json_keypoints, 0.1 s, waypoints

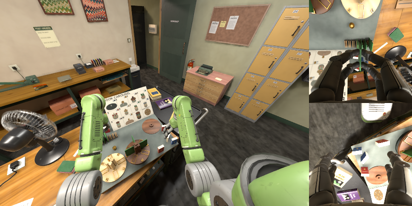R 469 -247 210, 0 0 -100, 0 100 0, 126, tips 18 -74 147, 18 74 147, -18 74 147, -18 -74 147. L 570 210 261, 20 20 -96, -34 93 13, 0, tips 19 6 146, 18 -8 146, -18 -8 146, -18 7 146. Base. Head -14 40. Camera 117 -20 799, 74 -18 -64, -24 -97 0
{"right": {"points": [469.2, -247.5, 330.2, 469.0, -320.5, 210.2, 469.0, -174.4, 210.2], "thumb": [18.4, -73.8, 146.7], "index": [18.4, 73.6, 146.7], "middle": [-18.4, 73.6, 146.7], "ring": [-18.4, -73.6, 146.7]}, "left": {"points": [546.6, 186.0, 376.1, 566.6, 219.6, 262.2, 573.4, 201.0, 259.7], "thumb": [18.6, 6.5, 146.4], "index": [18.4, -8.1, 146.1], "middle": [-18.4, -7.8, 146.2], "ring": [-18.4, 6.9, 146.1]}, "base": [0.0, 0.0, 0.000], "head": [-0.238, 0.698]}

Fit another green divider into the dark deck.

{"right": {"points": [471.3, -245.5, 329.8, 471.2, -318.5, 209.8, 471.2, -172.4, 209.9]}, "left": {"points": [549.9, 187.6, 374.7, 569.0, 221.6, 260.8, 575.9, 203.0, 258.1], "thumb": [18.6, -5.0, 141.0], "index": [18.4, 7.7, 138.0], "middle": [-18.4, 8.3, 138.4], "ring": [-18.4, -8.1, 138.6]}, "base": [-11.7, -6.6, 0.000]}
